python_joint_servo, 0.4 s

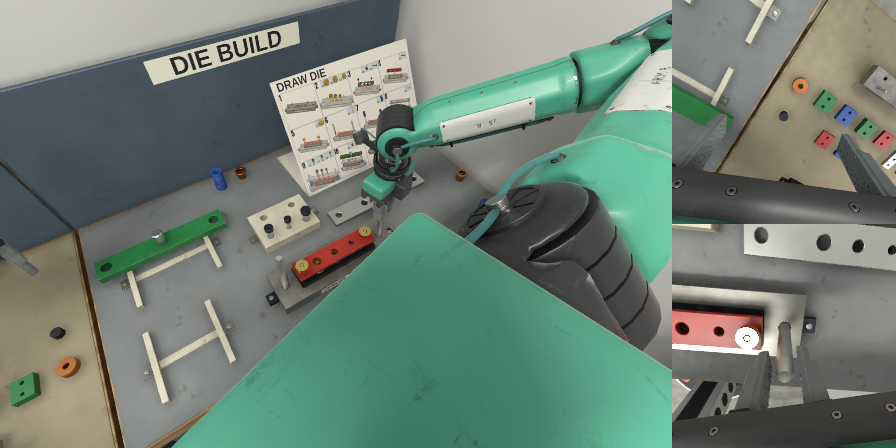R joints 37 96 -64 129 -104 66 36, 347 -464 124, 0 0 -100, 2 -100 0, 25. L joints 79 34 -75 98 -98 100 -109, 600 141 254, 0 0 -100, -15 99 0, 110. Torso joints 753. Base. Head -47 53. Camera 106 -56 686, 41 -44 -80, -73 -69 0
right.servo_j([0.652, 1.677, -1.124, 2.250, -1.814, 1.152, 0.630])
right.gripper.move(0.025)
left.servo_j([1.381, 0.587, -1.313, 1.706, -1.711, 1.741, -1.902])
left.gripper.move(0.110)
torso.move(0.753)
base.move(0.000, 0.000, 0.000)
head.move(-0.816, 0.921)

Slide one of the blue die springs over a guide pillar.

right.servo_j([0.766, 1.735, -1.113, 2.287, -1.708, 1.235, 0.589])
right.gripper.move(0.048)
left.servo_j([1.381, 0.586, -1.313, 1.705, -1.711, 1.742, -1.902])
head.move(-0.813, 0.920)
